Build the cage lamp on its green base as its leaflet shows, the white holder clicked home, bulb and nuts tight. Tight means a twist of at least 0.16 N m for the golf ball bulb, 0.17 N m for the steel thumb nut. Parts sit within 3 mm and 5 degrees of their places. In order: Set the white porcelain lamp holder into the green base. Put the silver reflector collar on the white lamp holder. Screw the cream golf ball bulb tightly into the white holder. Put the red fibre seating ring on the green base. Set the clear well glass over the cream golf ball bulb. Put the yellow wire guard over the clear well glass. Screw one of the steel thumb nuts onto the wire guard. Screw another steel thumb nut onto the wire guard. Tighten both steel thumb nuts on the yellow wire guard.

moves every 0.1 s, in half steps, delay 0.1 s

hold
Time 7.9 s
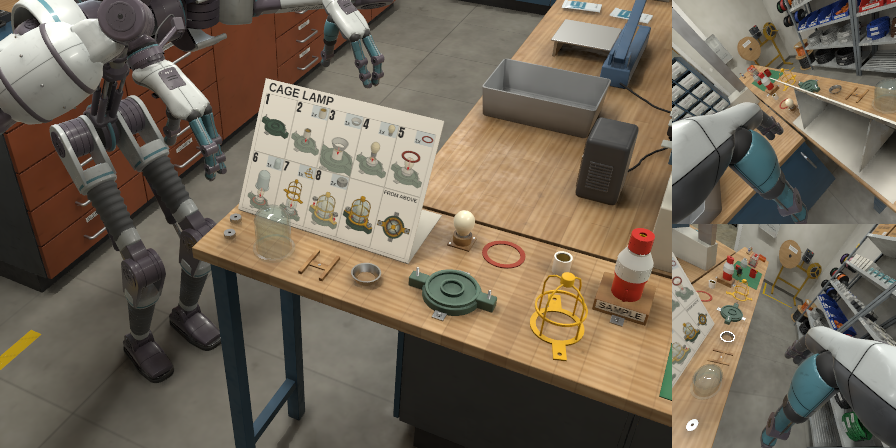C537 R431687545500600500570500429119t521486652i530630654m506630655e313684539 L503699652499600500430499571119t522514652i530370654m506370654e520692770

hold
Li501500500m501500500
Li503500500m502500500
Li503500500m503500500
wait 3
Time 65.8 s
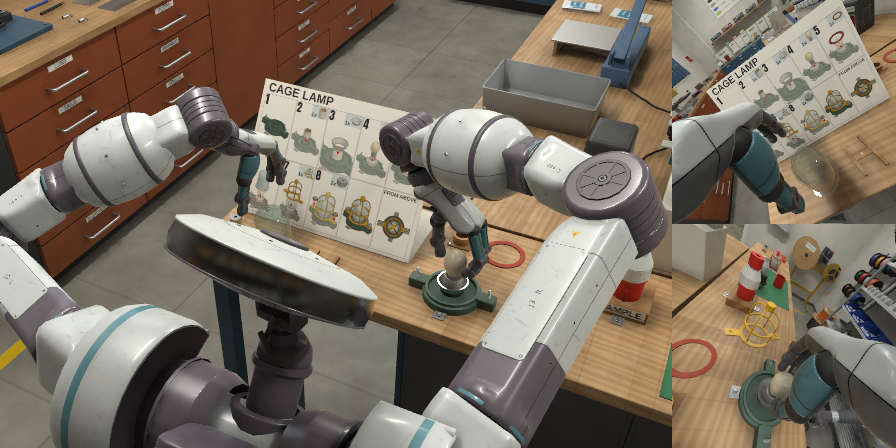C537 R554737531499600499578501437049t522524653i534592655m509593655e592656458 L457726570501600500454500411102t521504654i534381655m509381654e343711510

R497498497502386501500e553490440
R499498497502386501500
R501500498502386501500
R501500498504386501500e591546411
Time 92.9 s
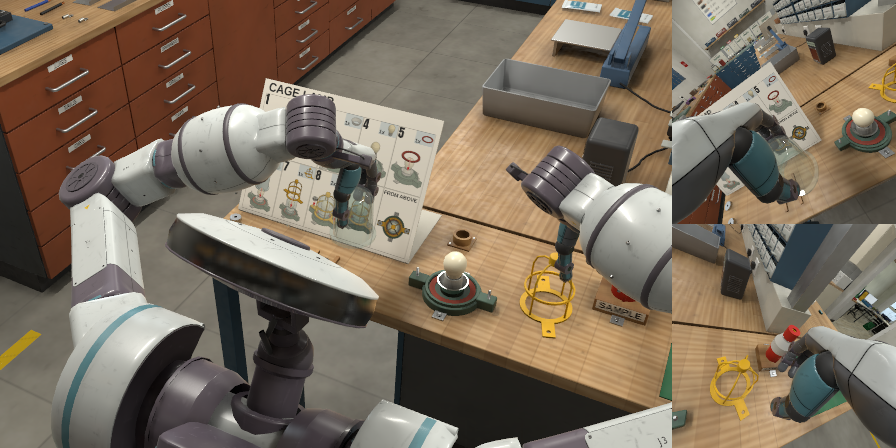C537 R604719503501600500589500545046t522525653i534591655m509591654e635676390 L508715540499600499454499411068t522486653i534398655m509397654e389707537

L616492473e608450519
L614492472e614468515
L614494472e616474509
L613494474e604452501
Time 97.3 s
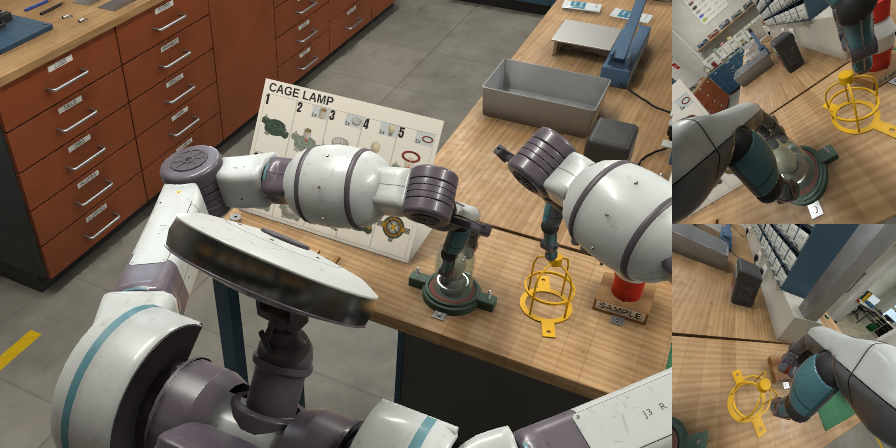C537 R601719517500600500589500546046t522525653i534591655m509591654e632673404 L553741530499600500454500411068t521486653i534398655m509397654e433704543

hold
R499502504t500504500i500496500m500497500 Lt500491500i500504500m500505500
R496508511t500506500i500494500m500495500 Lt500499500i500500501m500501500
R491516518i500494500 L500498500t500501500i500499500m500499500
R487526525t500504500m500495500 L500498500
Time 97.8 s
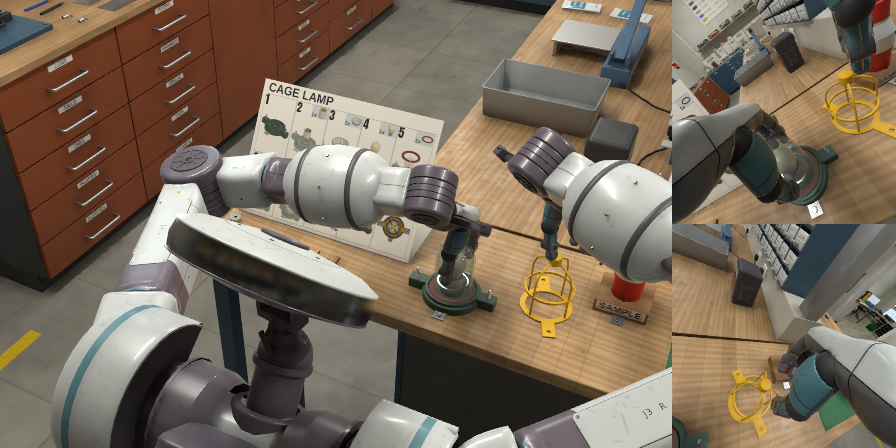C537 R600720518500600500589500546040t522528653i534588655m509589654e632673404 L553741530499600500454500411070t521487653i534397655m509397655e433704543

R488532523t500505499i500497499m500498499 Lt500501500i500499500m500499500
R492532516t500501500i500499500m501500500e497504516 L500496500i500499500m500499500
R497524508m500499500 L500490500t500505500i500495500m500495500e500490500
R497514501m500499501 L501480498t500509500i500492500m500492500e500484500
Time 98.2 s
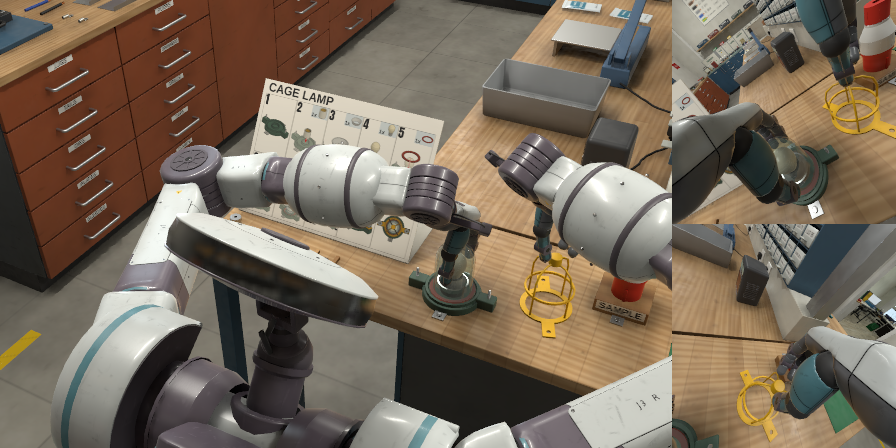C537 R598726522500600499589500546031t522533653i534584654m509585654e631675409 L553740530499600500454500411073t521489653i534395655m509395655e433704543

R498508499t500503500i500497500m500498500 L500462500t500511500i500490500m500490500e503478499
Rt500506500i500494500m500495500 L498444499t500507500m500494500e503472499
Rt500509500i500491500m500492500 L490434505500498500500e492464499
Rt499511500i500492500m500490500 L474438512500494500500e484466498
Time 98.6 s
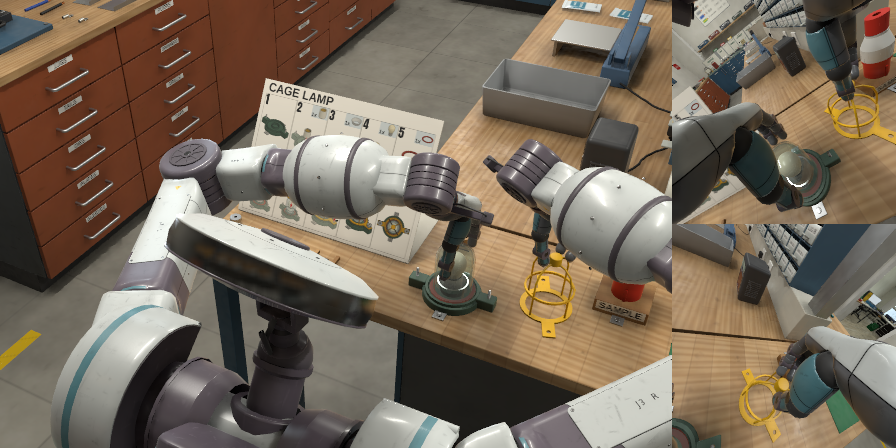C537 R598728522500600500589500546027t522534653i534581655m509583654e631675410 L553733530499600500454500411093t521499653i534385655m509385655e433700543

Rt499504500i500494500m500495500 L452458523500490500500t500496500i500502500m500503500e460480501
R500500500t500500499i500498499m500500499 L429484534499484497500t500493500i500505500m500507500e436496501
Rt501509497i499495498m500496498 L411506547499482497500t500490500i500509500m500510500e413512501
Rt502518494i498492497m500493497 L401518552498480499500t500489500i500510500m500511500e403516498
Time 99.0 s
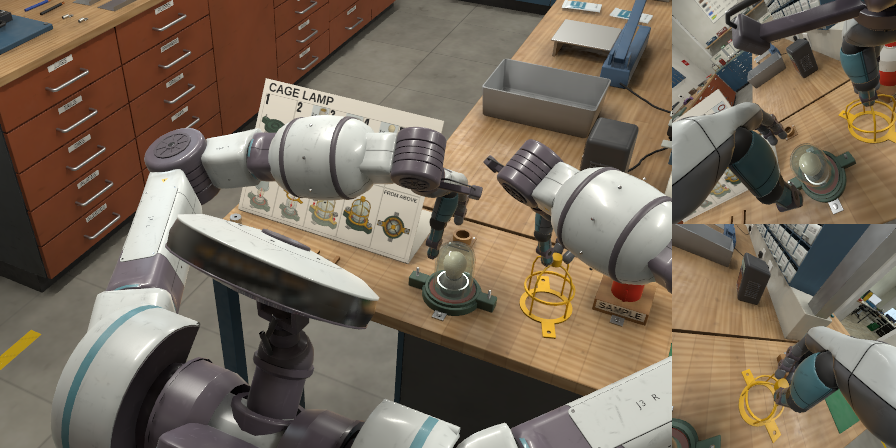C537 R598728522500600500589500546016t521539654i534575655m509577655e631675409 L544724534500600500460500408089t521497653i534387655m509388655e425695543

Rt502520493i498491497m499491496 L397524553500478500500t500489500i500510500m500511500e403518493
Rt502515495i499493498m499493497 L397522551500478500500t500490500i500510500m500511500e402518489
L397524553500478500500t500490500i500510500m500511500e402518484
L395524552498478499500t500491500i500511500m500506500e399516479
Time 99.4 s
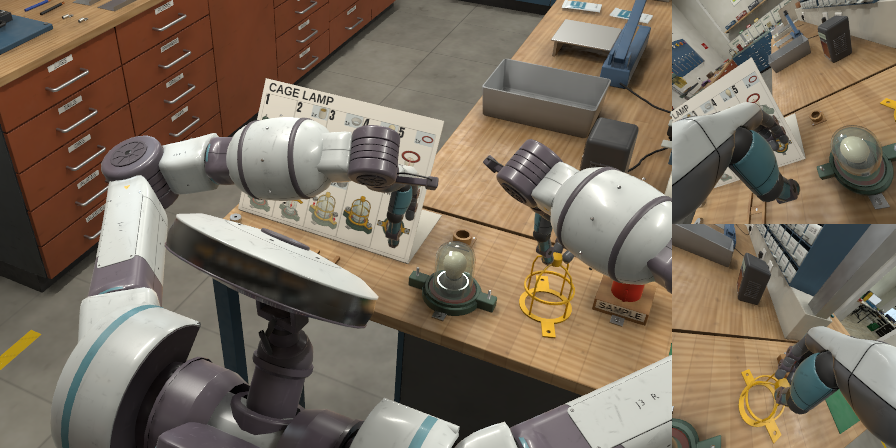C537 R598728522500600500589500546013t522542653i534574654m508576654e631675409 L524729544502600500474500403062t521483653i534400655m509402655e405699541

L395524552499478497500t500493500i500505500m500505500e401514474
L397522551501478498500t500498500i500505500e406516471
L397522551500478500500t500501500m500501500e409514468
L397524551500478500500t500496499i500505499m500503499e413514465
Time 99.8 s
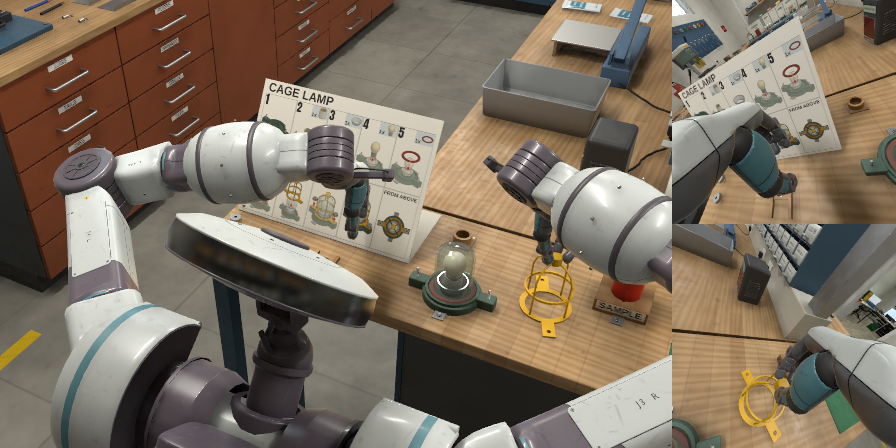C537 R598728522500600500589500546013t522542652i534574655m508576654e631675409 L503733555504600500489500401045t521475653i534409655m509410655e385702536

L397522553500478500500t500498500i500500499m501500500e414510461
L397524553500478500500i500499500e413512459
L397524553501478498500m500499500e420508455
L397524551501478498500
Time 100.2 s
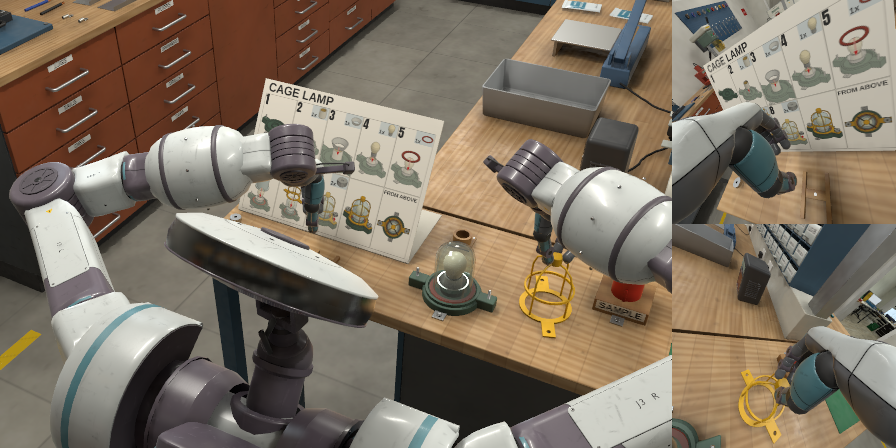C537 R598728522500600500589500546013t522542652i534574655m508576654e631675409 L482738565504600500505500400042t521473653i534411654m509411655e367705528

L397520553501480498500
L395526550500480500500
L397524553503478499500
L397524553503478499500e444502455
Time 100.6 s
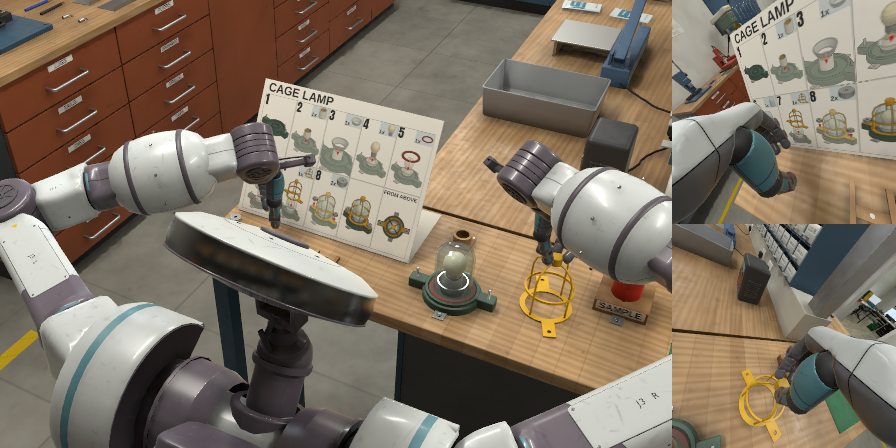C537 R598728522500600500589500546013t522542652i534574655m508576654e631674409 L460743575506600500519499402042t521473653i534411655m509411654e352707518

L400522548501478498500e451500457
L408518544500480500500e456500461
Rt501516495i498491497m500493497 L427514538500484500500e466496469
L448514526502490501500
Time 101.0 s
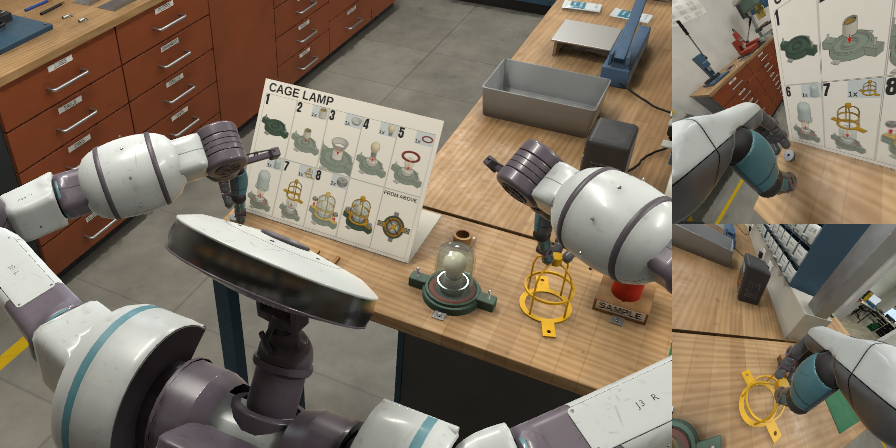C537 R598728522500600500589500546013t522542652i534574655m508576654e631675409 L440747585507600502534499406042t521473653i534411655m509411654e342708509

L471506515502494501500
Rt502516495
L497500501
hold
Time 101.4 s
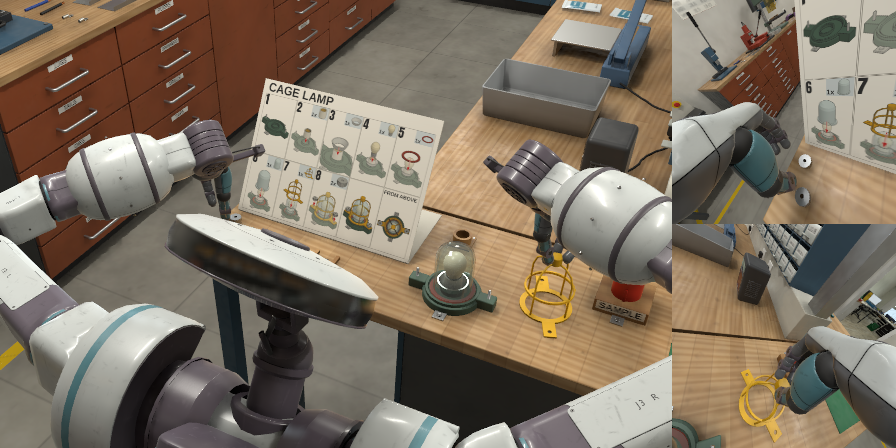C537 R598728522500600500589500546013t522542652i534574654m508576654e631675409 L433749589506600502539500408042t521473653i534411655m509411654e339707506

hold
R498490499500498500500
R496478501500494500500
R489452502500484500500
R480430503500470500500
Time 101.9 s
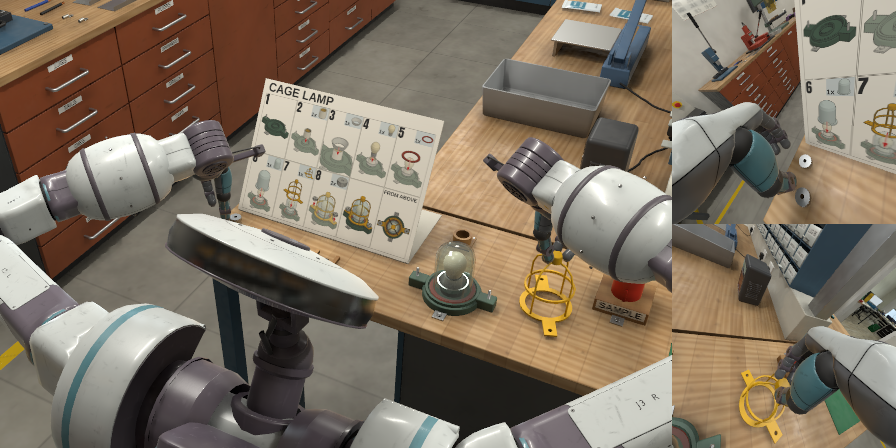C537 R598726522500600500588500547013t522542652i534574654m508576654e631674409 L433749589506600503539500408042t521473653i534411655m509411654e339707506

R471408505502454501500t502518494i497490496m500492497
R462398506500444500500t503521493i497489496m500490496e499472472
R455398507500440500500e497472480
R443408512499438502500e494476492
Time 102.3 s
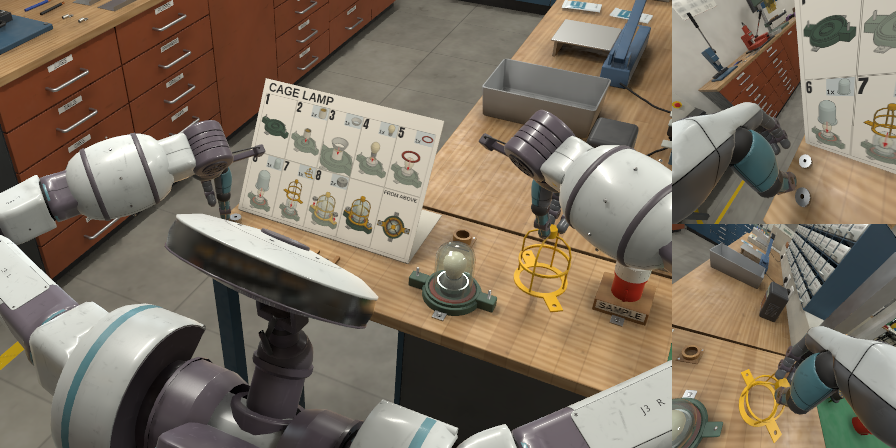C537 R592710523500600500571500570012t521542652i534574654m509576654e631670405 L433749589506600503539500408042t521473653i534411655m509411654e339707506

R427434514501436503500
R409456517501436503500
R396478518501436503500
R391488521501438503500e487500542
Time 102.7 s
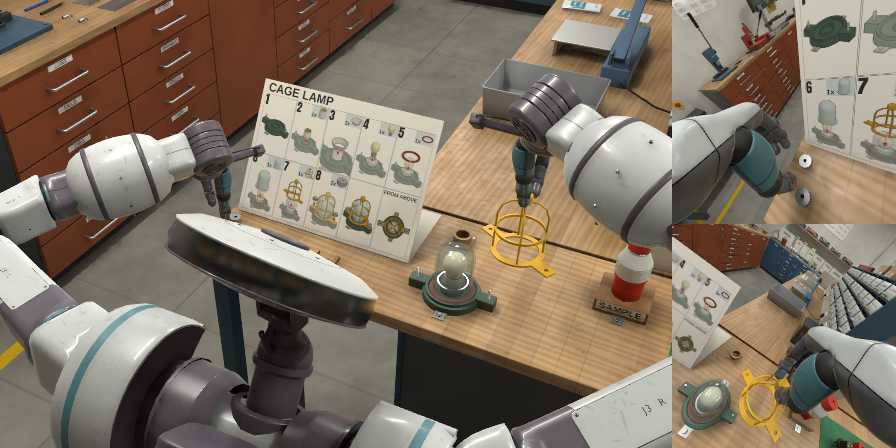C537 R578695526501600500535500594012t522542652i534574654m509576654e630667406 L433749589506600503539500408042t521473653i534411655m509411654e339707506

R397498521499446502500
R416502517499454502500
R444508510501468503500
R468508506501482503500
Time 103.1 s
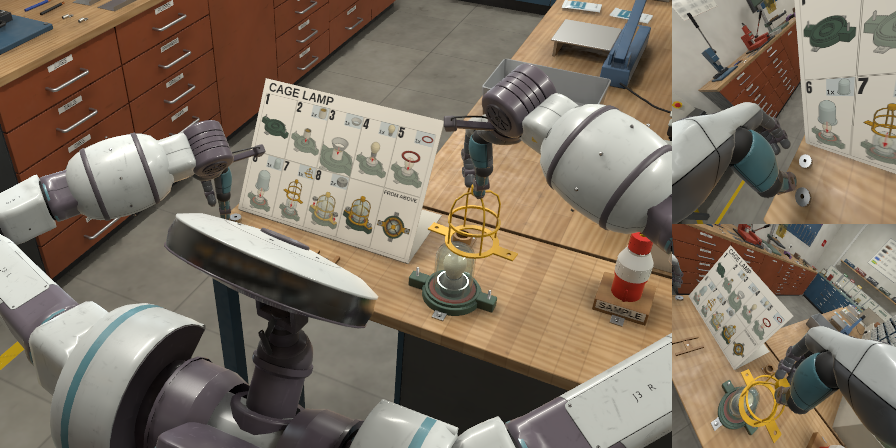C537 R558694529501600500497500600012t522542652i534574654m509576654e627667415 L433749589506600503539500408042t521473653i534411655m509411654e339707506

hold
hold
hold
hold
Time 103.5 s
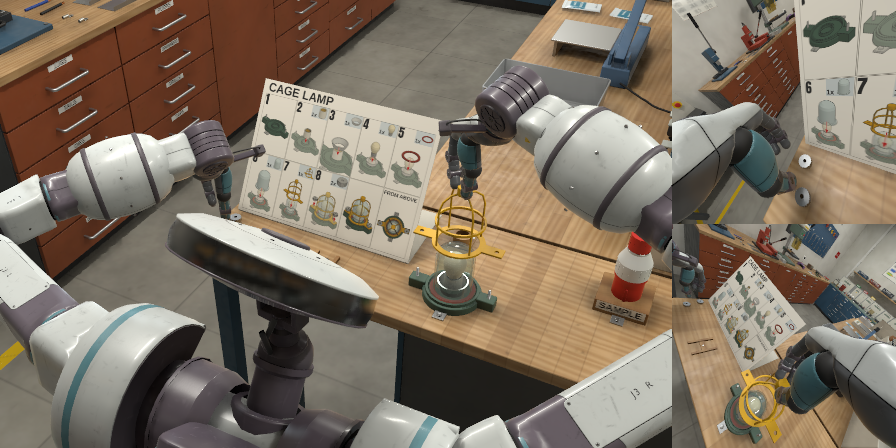C537 R554695530500600500489500599012t522542652i534574654m509576654e627669417 L433749589506600503539500408042t521473653i534411655m509411654e339707506

R498506499
R499514497
R497526497502498501500
R497536497e506514494
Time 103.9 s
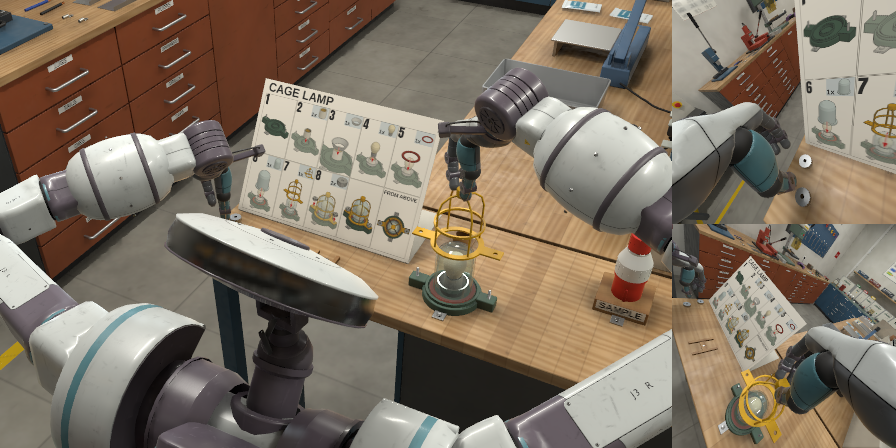C537 R554696530500600500489500599012t522542652i534574654m509576654e627669417 L433749589506600503539500408042t521473653i534411655m509411654e339707506

R497550497e510518491
R499556497e508520494
R499558497e508522496
R500554500
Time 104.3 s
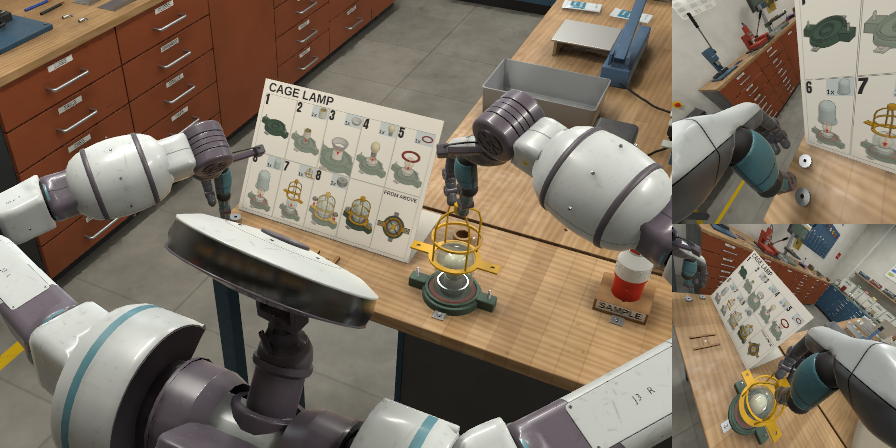C537 R553705529500600501488499599012t522542652i534574654m509576654e628673415 L433749589506600503539500408042t521473653i534411655m509411654e339707506

R500544500
R500528500
R500512500
hold
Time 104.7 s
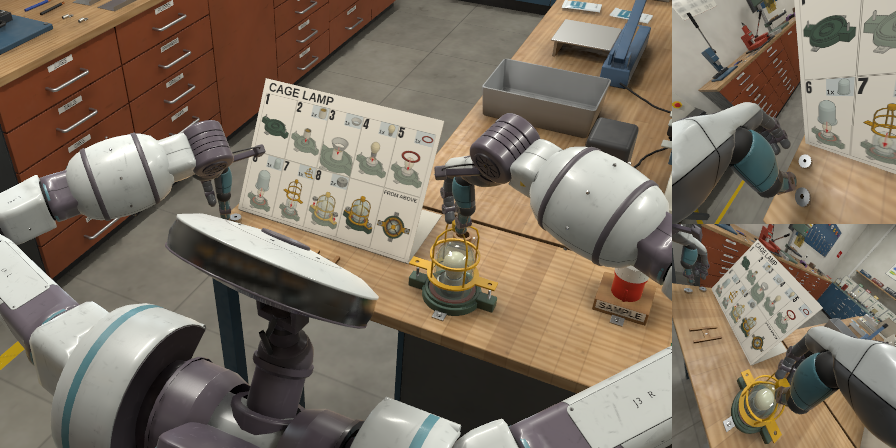C537 R553714530500600501488499599012t522542652i534574654m509576654e630677415 L433749589506600503539500408042t521473653i534411655m509411654e339707506

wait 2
R500500500
hold
R503504499
R503506499501498498500
R502510501
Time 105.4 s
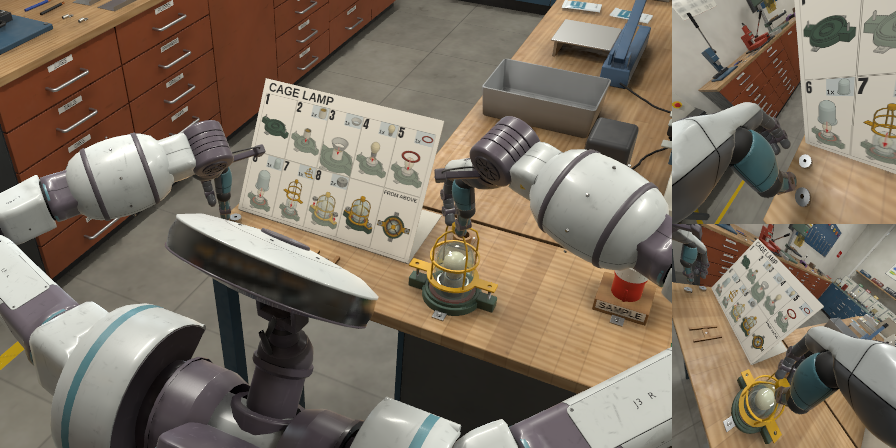C537 R553715529500600501488499599012t522542652i534574654m509576654e630677415 L433749589506600503539500408042t521473653i534411655m509411654e339707506

R500514500
R500522500
R500526500
R500524500
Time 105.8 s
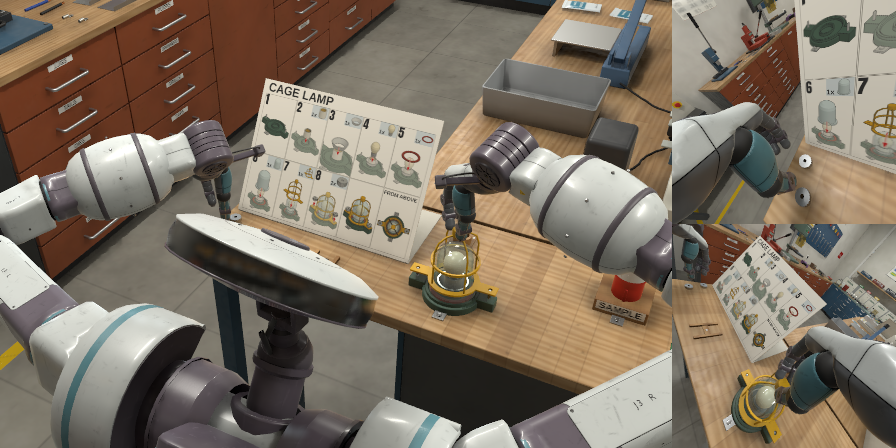C537 R554718530500600501487499599012t522542652i534574654m509576654e630679415 L433749589506600503539500408042t521473653i534411655m509411654e339707506

R500516500
R500508500
hold
hold
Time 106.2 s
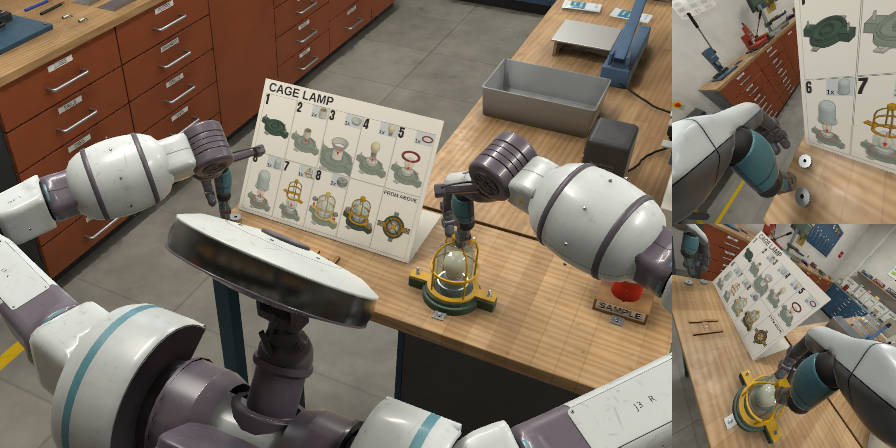C537 R554722530501600501487499599012t522542652i534574654m509576654e631681415 L433749589506600503539500408042t521473653i534411655m509411654e339707506

Rt501510497i499494498m500495498 L508504503t500496500i500504500m500503500
R500498500t500499500i500499500m500499500 L518510504t500497500i500502500m500501500
Ri500501500m500501500 L529518508t500494499i500503499m500502499
R500496500 L535526510t500498500i500502500m500502500
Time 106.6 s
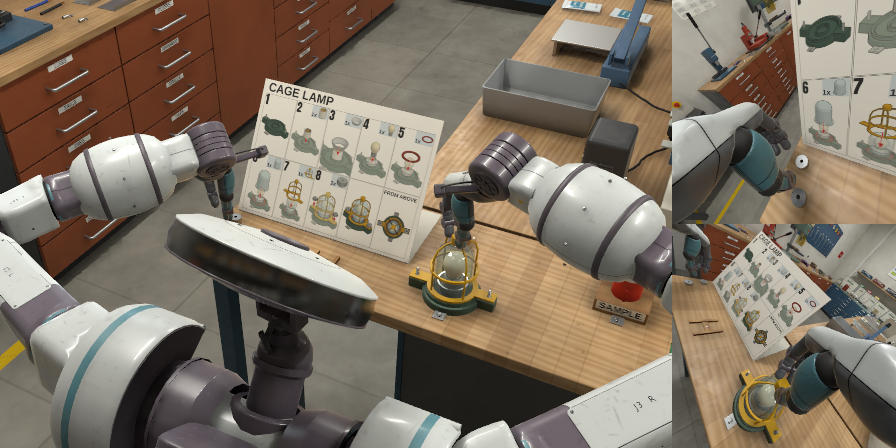C537 R554722530501600501487499599015t522540653i534574655m509576654e631681415 L435750589506600503539500408037t522471653i534413655m509412654e340708508

R500488500t500500499i500501500m500501500 L529530508t500498500i500502500m500501500
R496478501500502500500i500501500m500501500 L517528506t500497500i500502500m500501500
R480474503499504502500t500495500i500505500m500505500e492480512 L508520503t499500500i500501500m500501500
R461476508499506502500t500497501i500504500m500503500e485474524 L502512501501500498500t500499500i500502500
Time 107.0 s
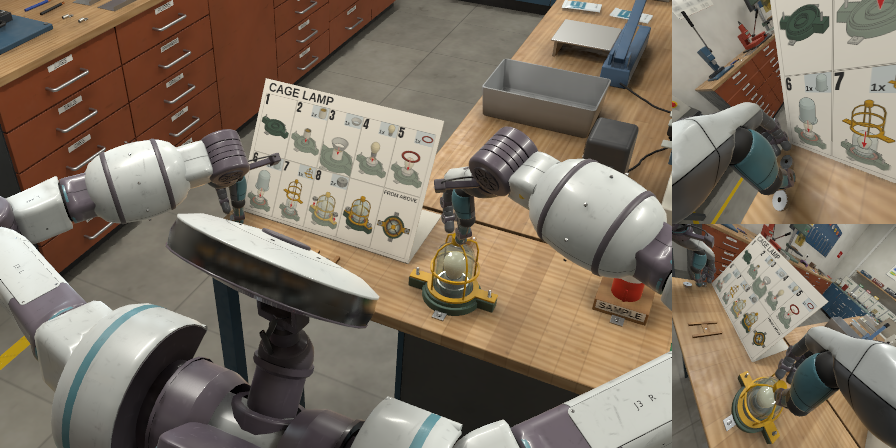C537 R553719530500600501488499599017t522540652i534576655m509578654e630680415 L440756591506600503539500408032t522467653i534416654m509414654e344710511

R438488514499510502500t500494501i500506500m500505500e476472544 L498506499t500497500i500505500m500504500
R419500520499514502500t500493501i500507500m500507500e467476565 Lt500493500i500508500m500507500
R403512523499518502500t500491500i500509500m500509500e458474576 Lt500490500i500510500m500510500
R398518523499518502500t500493500m500506500e452478583 Lt500496500i500505500m500510500
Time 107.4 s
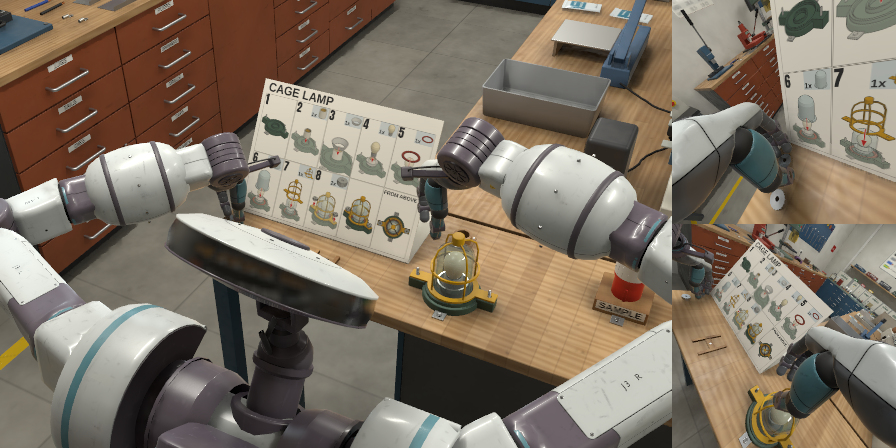C537 R540717533499600501496499600032t521532653i534584655m509586654e626675424 L440757591507600503539500408022t521463653i534422655m509419654e344710511

R396522523501518503500m500502500e445478584 Lt500501500i500501500m500504500
R396520525501518503500e440480585 Lt500497499i499502499m500499499
R396520525501518503500e434480585 Lt500494498m500499499
R396520525501518503500e428482585 Lt500495499
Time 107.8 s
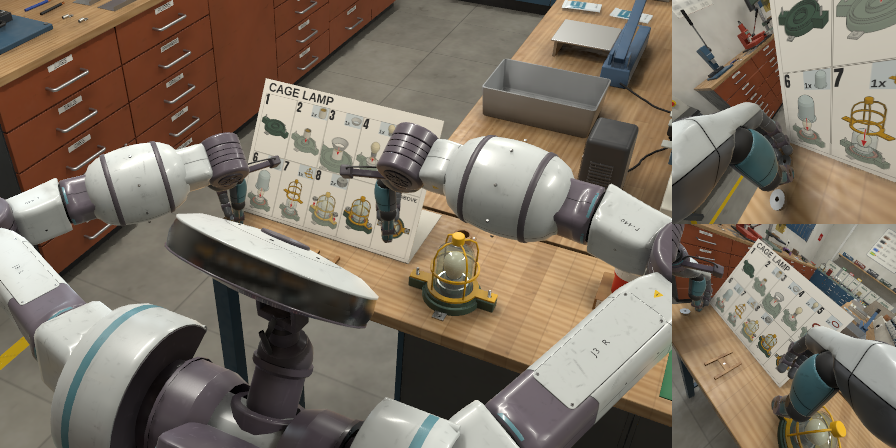C537 R519721537497600501509499600042t521527653i534589655m509589654e614670441 L440757591507600503539500408017t521462653i534425655m509423654e344710511

R396520523501518503500e424484581 Lm500501500
R399520522501518504500e419488579
R405518522501518504500
R417516519501516503500
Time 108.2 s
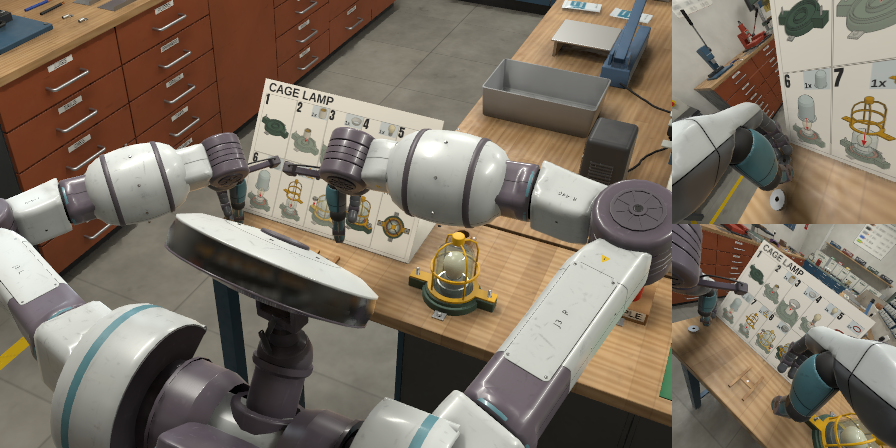C537 R498725542494600502522500598042t521527653i534589655m509589654e599667457 L440757591507600503539500408017t521461653i534424655m509422654e344710511

R438514514499510502500
R459508509500506500500
R482504504
R493500502502502501500
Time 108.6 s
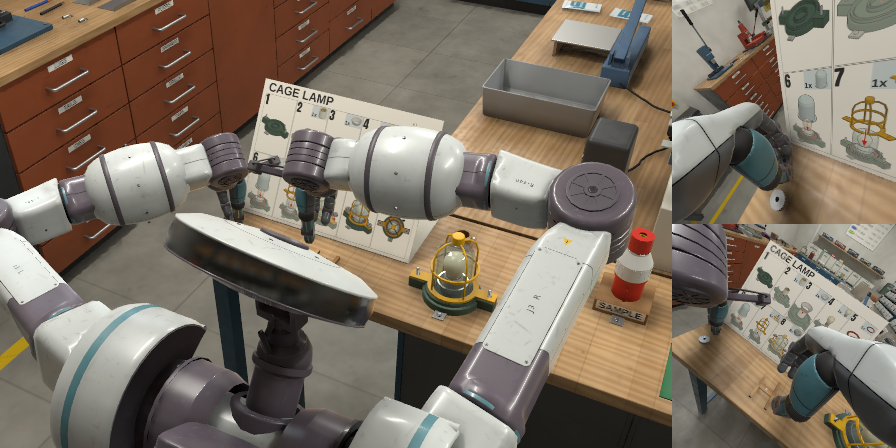C537 R486728545494600502529500596042t521527653i534589655m509589654e587666467 L440757591507600503539500408017t521461653i534424655m509422654e344710511

R500500500
hold
hold
L498494499
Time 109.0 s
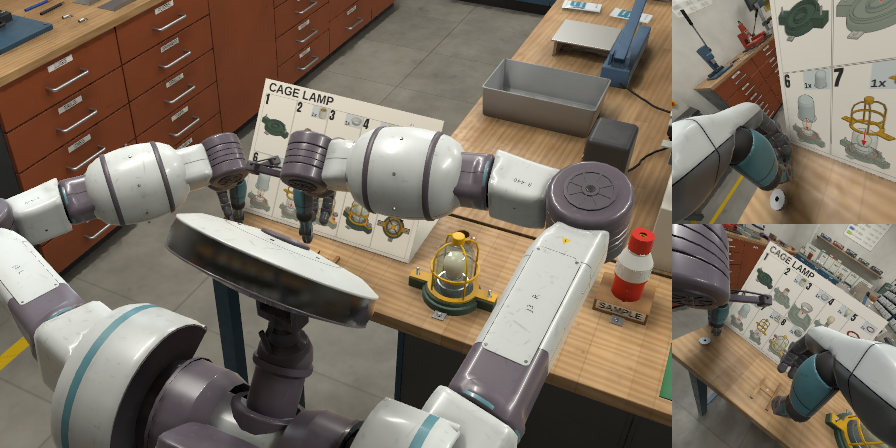C537 R486728545493600502529500596042t521527653i534589655m509589654e586666468 L440757591507600503539500408017t521461653i534424655m509422654e344710511

R499500502 L494488500500504500500
R488506509 L478480501500514500500
R472514520 L461474503500526500500
R447526536 L437472505500540500500
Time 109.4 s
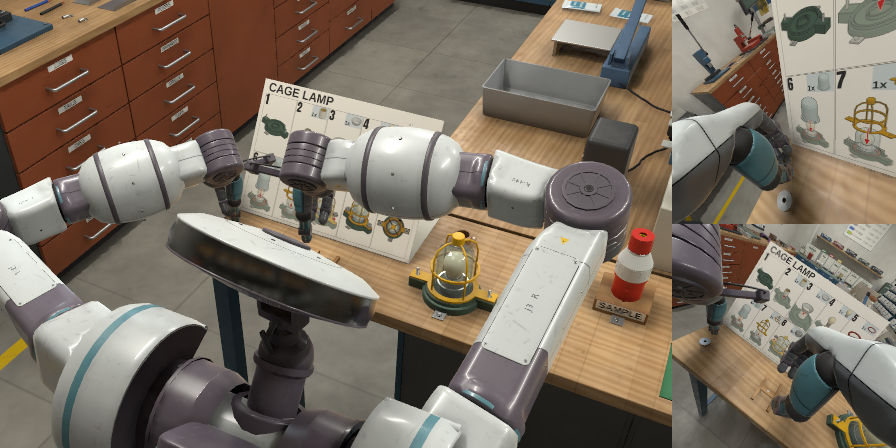C537 R485729546493600502529500596042t521527653i534589655m509589654e585666469 L438754591507600502533500406017t521461653i534424655m509422654e342709509

R428534553 L419474507500552500500t501496499i500503499m500502499
R415542561e414522557 L406476507500558500500
R412542564e407520554 L402478508501562498500t501495499
R411542566e408548557 L402476508501564498500
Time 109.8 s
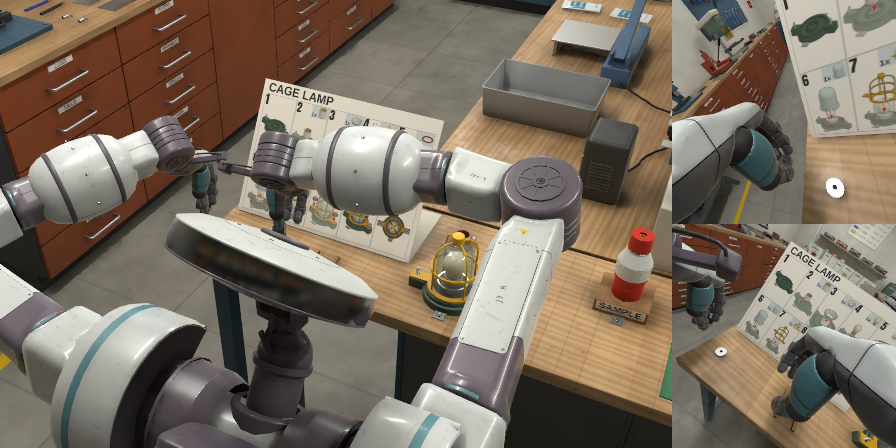C537 R470736556494600501529501596042t521527653i534589655m509589654e572670478 L421749592506600499497500400016t521461653i534425654m509423654e329707495

R411542566e410572555 L404476508501562498500
R416544564 L412478509501558498500
R422542559e412560539 L421482508499552497500
R439530546e432560529 L439484506499540497500
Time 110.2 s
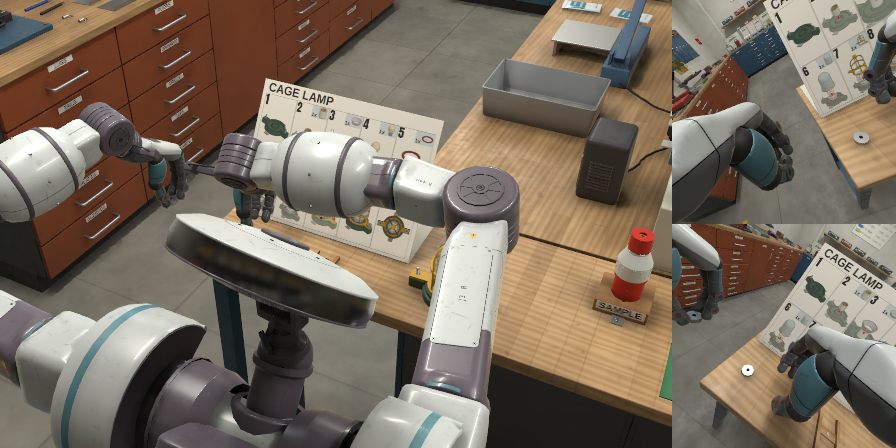C537 R453744569494600501529501596042t521527653i534589655m509589654e553681489 L403745593506600497456500410016t521460653i534425654m509423654e321704481

R458522530e455548518 L461490503498526499500
R482510515e480524508 L483496500500512500500
L496496501
R500502500
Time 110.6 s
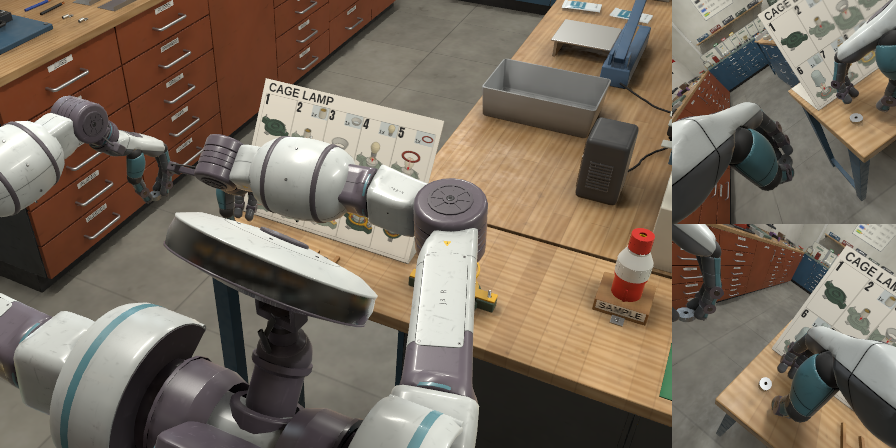C537 R445748575494600502529500596042t521527653i534589655m509589654e543690493 L396743594506600496443500418016t521460653i534425654m509423654e319703479

hold
hold
R500500500
L500498500
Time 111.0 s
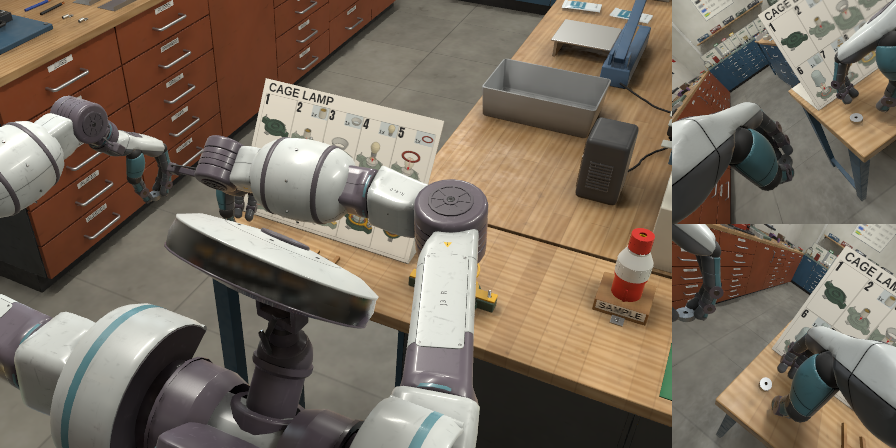C537 R445748575493600502529500596042t521527653i534589655m509589654e543690493 L396743594506600496443500418016t521460653i534425654m509423654e319704479

L496488501500502500500
L486476504499504502500
L468458512501506503500
L454442517502510505500
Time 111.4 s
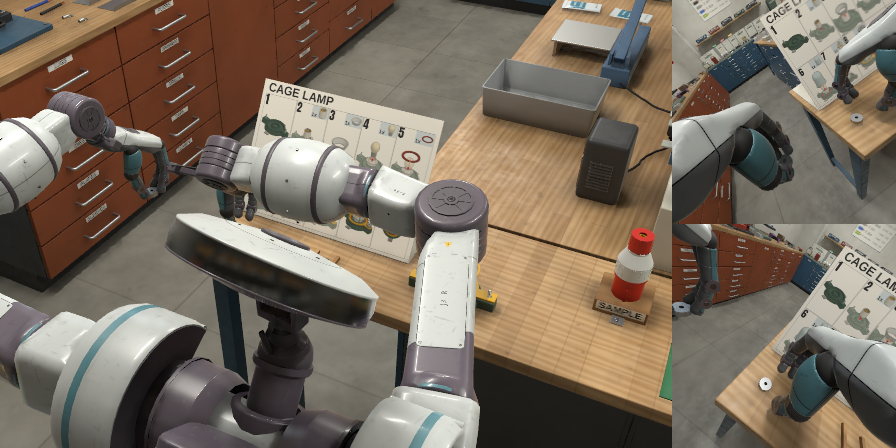C537 R445748575493600502529500596042t521527653i534589655m509589654e543690493 L394740594505600496441500419016t521460653i534425654m509423654e319704479

L441432522504512506500
L439436523504514506500
L448452520504512506500
L466468513502508505500
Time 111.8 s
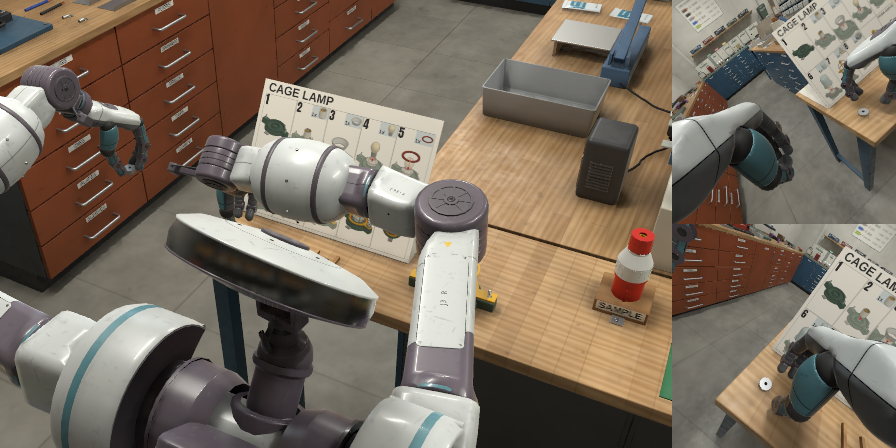C537 R445748575493600502529500596042t521527653i534589655m509589654e543690493 L382727598502600499434500425016t521460653i534425654m509423654e320703481

L483484507
hold
hold
hold
R492504504t500504500i500496500m500497500
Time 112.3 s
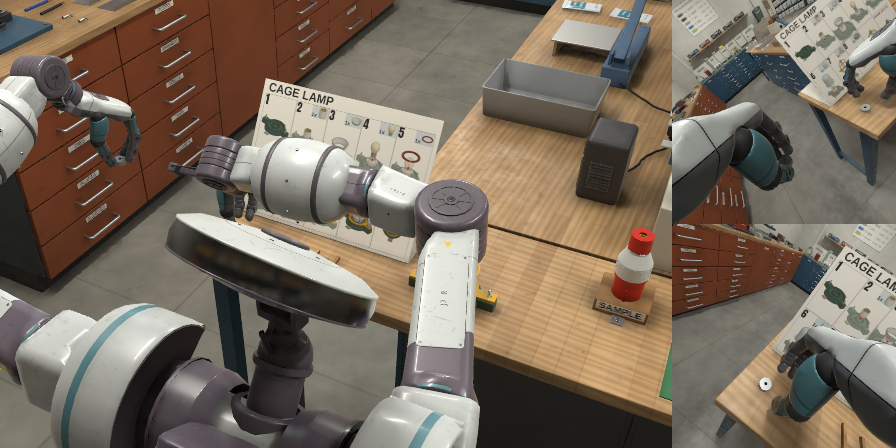C537 R445748575493600502529500596042t521527653i534589655m509589654e543690493 L379724600500600500433500426016t521460653i534425654m509423654e321703483

R485510507m500496500
R475520510t500501500i499500500m500501500
R473526512t500504500i499499500m500499500
R476530508t500501500i500499500
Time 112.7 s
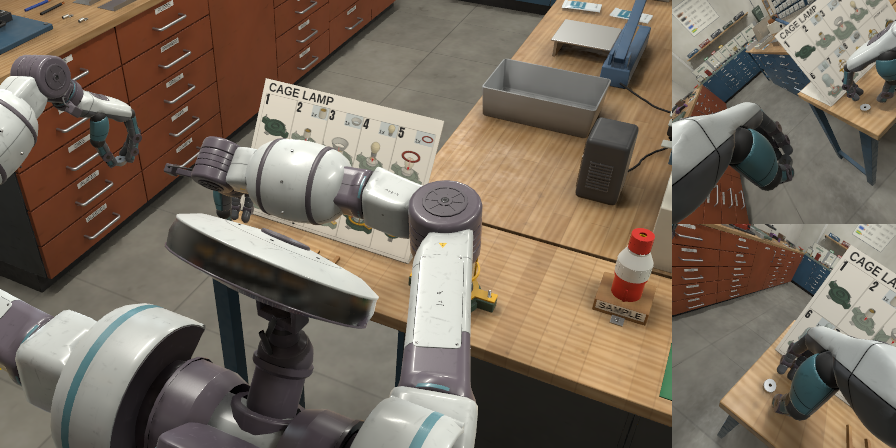C537 R442750576493600502529500596036t521530653i534586655m509587654e540691493 L379724600500600500433500426016t521460653i534425654m509423654e321703483

R488528504m500499500
R496520501t500504500i500497500m500498500
R500512500t500499500i500499500m500501500
Rt500499500m500499500
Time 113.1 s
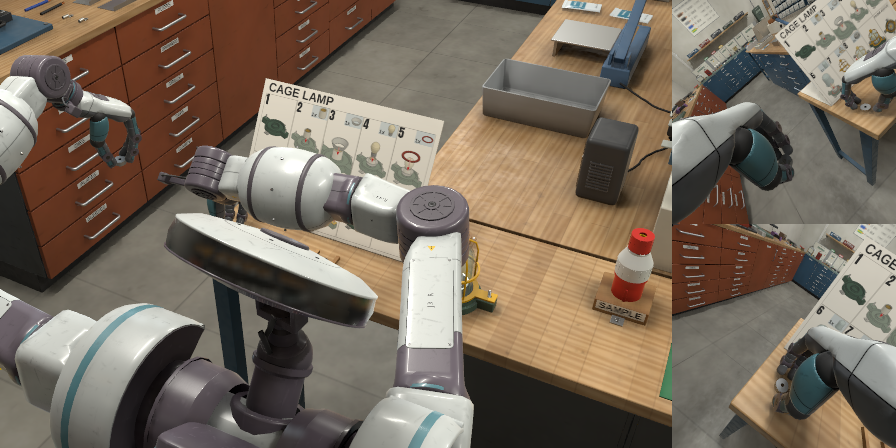C537 R439755577494600502529500596033t522532653i534585655m509586654e536694494 L379724600500600500433500426016t521460653i534425654m509423654e321703483

Ri500501500
hold
Rt500503500i500496500m500498500
R500500500t500507500i500492500m500495500
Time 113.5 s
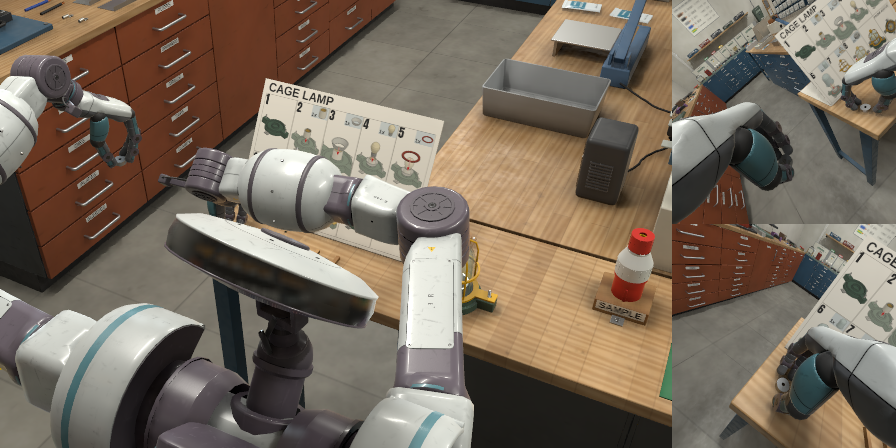C537 R439756577493600502529500596033t521531653i534585655m509585654e536694494 L379724600500600500433500426016t521460653i534425654m509423654e321703483

Rt500510500i500490500m500492500
Rt500510500i500495500m500490500
Rt500504500i500495500m500496500
Rt500500499i500498499m500501500
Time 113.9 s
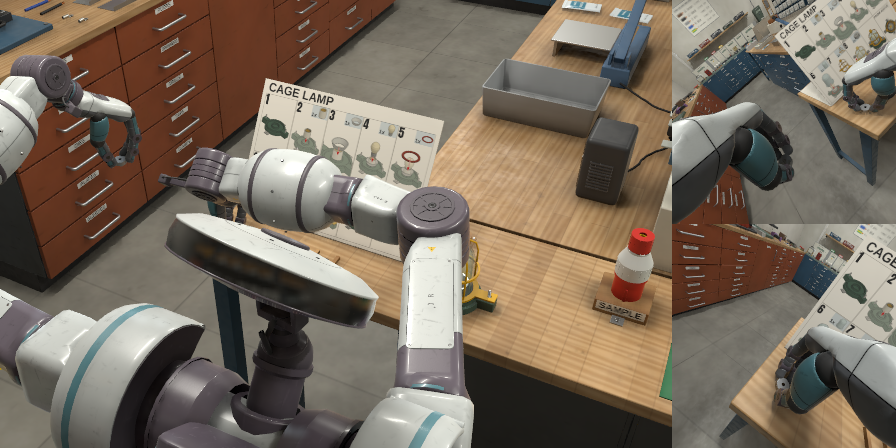C537 R439756577493600502529500596017t521539654i534576655m509577655e536694494 L379724600500600500433500426016t521460653i534425654m509423654e321703483

Rt500504498i499496499m500499499
Rt501505498
Rt501504499i500498499
Rm500499500
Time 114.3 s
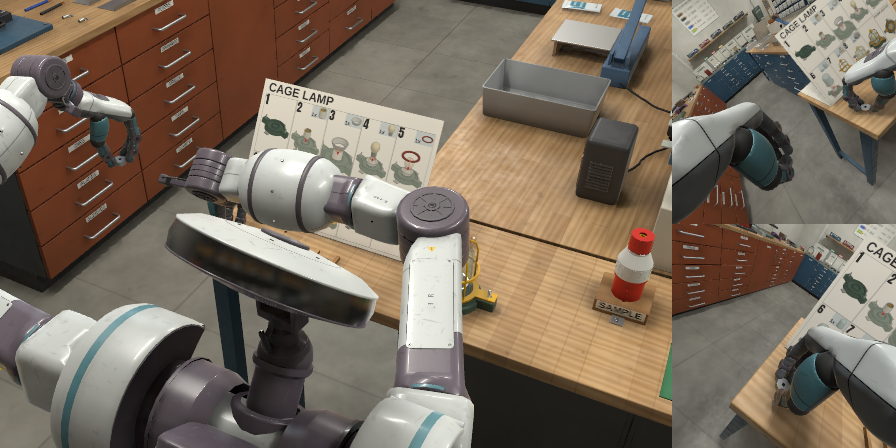C537 R439756577493600502529500596017t521539653i534576655m509577654e536694494 L379724600500600500433500426016t521460653i534425654m509423654e321703483

hold
hold
R503492499 L505494498
R507480498 L512490496
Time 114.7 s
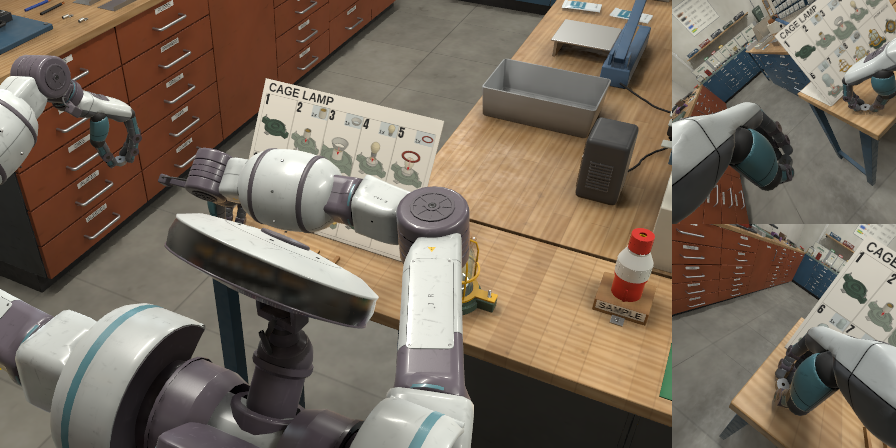C537 R439756577493600502529500596017t521539653i534576654m509578654e536694494 L379724600500600500433500426016t521460653i534425654m509423654e321703483

R520460492 L530490487
R533444486 L552494478
R550426479 L577500468500498500500
R561416473 L596504462
